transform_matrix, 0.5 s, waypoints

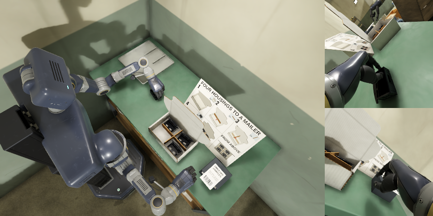R 317 -460 911, 68 0 -73, 73 0 68, 5, tips 15 32 124, 16 62 126, 7 43 74, -10 40 66, -22 39 59. L 503 7 850, 7 -26 -96, 18 95 -24, 0, tips 15 -36 124, 16 -56 125, 6 -44 70, -10 -40 62, -21 -39 57. Base. Camera 93 -473 1906, 32 33 -89, 75 -66 2
right matrix: -0.002 0.732 0.681 0.317 1.000 0.001 0.001 -0.460 0.000 0.681 -0.732 0.911; gripper: 0.005; thumb: 0.015 0.032 0.124; index: 0.016 0.062 0.126; middle: 0.007 0.043 0.074; ring: -0.010 0.040 0.066; little: -0.022 0.039 0.059
left matrix: -0.981 0.180 0.066 0.503 0.158 0.954 -0.257 0.007 -0.109 -0.242 -0.964 0.850; gripper: 0.000; thumb: 0.015 -0.036 0.124; index: 0.016 -0.056 0.125; middle: 0.006 -0.044 0.070; ring: -0.010 -0.040 0.062; little: -0.021 -0.039 0.057
base: 0.000 0.000 0.000

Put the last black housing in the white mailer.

right matrix: -0.005 0.733 0.680 0.317 1.000 0.006 0.001 -0.460 -0.004 0.680 -0.733 0.911; index: 0.015 0.063 0.126; middle: 0.007 0.043 0.073; little: -0.021 0.039 0.058
left matrix: -0.981 0.180 0.066 0.502 0.158 0.953 -0.258 0.007 -0.109 -0.242 -0.964 0.863; thumb: 0.017 -0.052 0.118; index: 0.019 -0.041 0.119; middle: 0.006 -0.044 0.065; ring: -0.010 -0.041 0.057; little: -0.021 -0.040 0.052
